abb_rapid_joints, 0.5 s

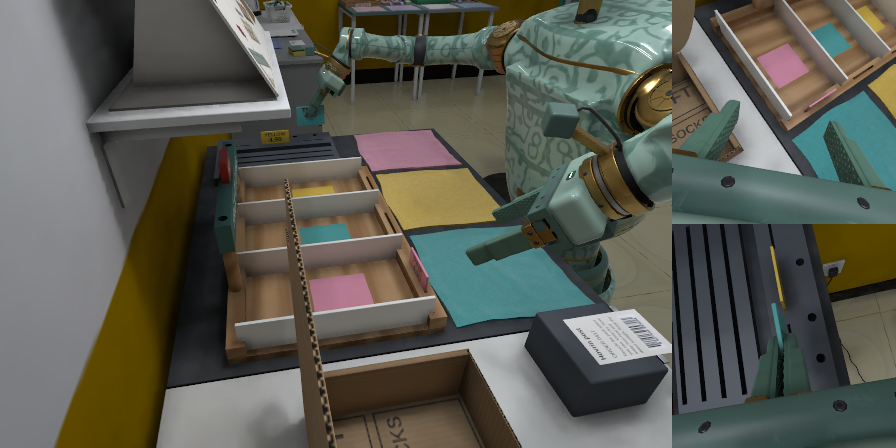R joints 71 68 -47 107 87 -88 62, 610 -396 115, 57 -2 -82, -4 -100 -1, 3. L joints 54 80 -13 100 138 -93 -2, 533 404 234, 47 -52 -71, -74 -67 1, 83. Torso joints 189. Base. Camera 800 751 522, -18 -80 -57, -97 23 -1
T_ROB_R: MoveAbsJ [71.1,68.3,-47.3,107.4,86.9,-88.2,62.3], vmax, fine, tool0;
T_ROB_R: g_MoveTo 3.1;
T_ROB_L: MoveAbsJ [54.2,80.1,-13.5,100.5,138.1,-93.4,-2.3], vmax, fine, tool0;
T_ROB_L: g_MoveTo 83.2;
Set_torso [189.0];
Set_base [0.0,0.0,0.0];

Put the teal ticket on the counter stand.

T_ROB_R: MoveAbsJ [71.1,69.3,-45.8,109.7,93.1,-86.1,50.5], vmax, fine, tool0;
T_ROB_R: g_MoveTo 0.1;
Set_base [0.0,-0.2,0.0];
